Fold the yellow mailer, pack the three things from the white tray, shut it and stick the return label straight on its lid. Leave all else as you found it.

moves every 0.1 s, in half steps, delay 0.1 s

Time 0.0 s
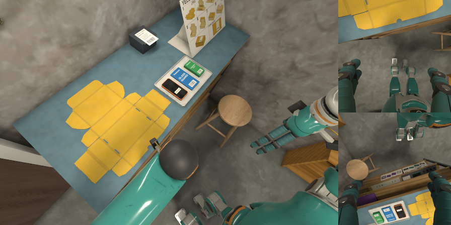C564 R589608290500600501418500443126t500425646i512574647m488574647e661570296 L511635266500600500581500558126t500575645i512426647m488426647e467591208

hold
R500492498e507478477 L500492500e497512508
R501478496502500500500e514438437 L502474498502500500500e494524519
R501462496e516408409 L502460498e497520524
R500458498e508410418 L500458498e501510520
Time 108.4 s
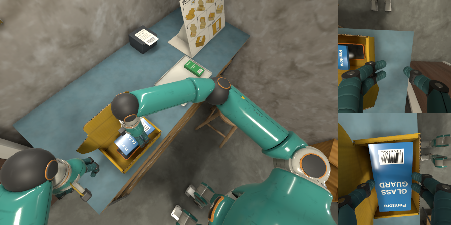C564 R480654297502600501576499435070t500453646i512540647m488540647e548609323 L448638259500600498438499422033t500526645i512476646m488476647e457597188

hold
R500500502500500500500
hold
hold
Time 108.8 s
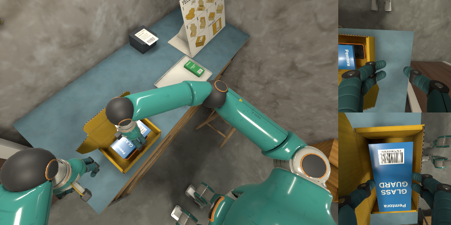C564 R479654297501600501577499436070t500453646i512540647m488540647e547609322 L448638259500600498438499422033t500526645i512476646m488476647e457597188

R496530501
R492562503
R494574503e500534500
R498568502e504530502
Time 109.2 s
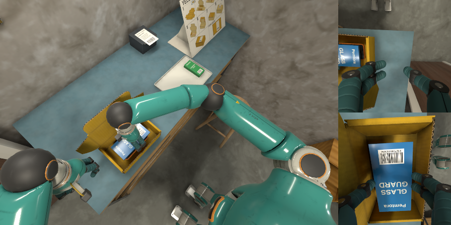C564 R478665297502600501577499436070t500453646i512540647m488540647e547614322 L448638259500600498438499422033t500526645i512476646m488476647e457597188

R500552500e504524502
R500536500t500507500i500495500m500494500
R500514500t500502500i500498500m500498500
Rt500499500i500501500m500501500
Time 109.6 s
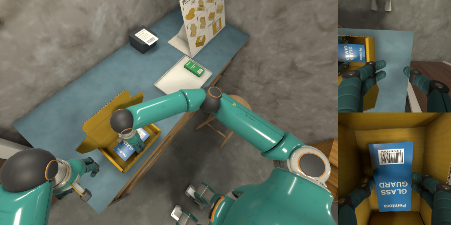C564 R478672297501600501577500436070t500453646i512541647m488541647e548618322 L448638259500600498438499422033t500526645i512476646m488476647e457597188

R500504500t500498500i500502500m500502500
Rt500497500i500504500m500504500
Rt500496500i500505500m500504500
Rm500504500
Rt500497500i500504500m500504500
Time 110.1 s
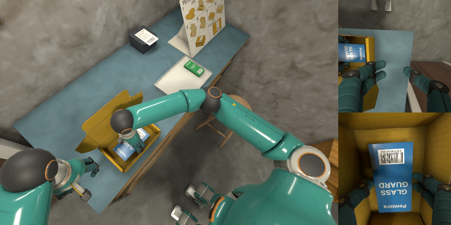C564 R478673297501600501577500436078t500449646i512544647m488544647e548618322 L448638259500600498438499422033t500526645i512476646m488476647e457597188

Ri500504499
Rt500498499m500504499
Ri500504499
R502498500
R502492500
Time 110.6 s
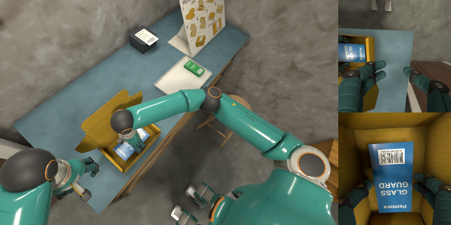C564 R478673297501600501577500436079t500448645i512545647m488545647e548618322 L448638259500600498438499422033t500526645i512476646m488476647e457597188

R500474500t500498500i500504500
R500454500
R500438500m500502500
R504430502t500506500i500497500m500497500
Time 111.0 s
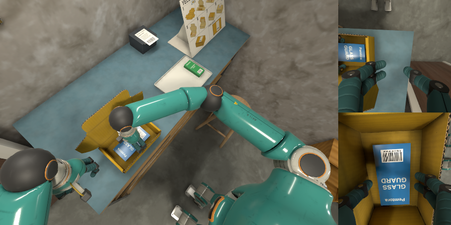C564 R478664297501600501577500436083t500447645i512548647m488547646e547614322 L448638259500600498438499422033t500526645i512476646m488476647e457597188

R524434515t500508500i500496500m500495500
R546448532500502500500i500495500
R564472554500516500500t500504500i500495500m500495500
R574490568500530500500i500496500e575494564
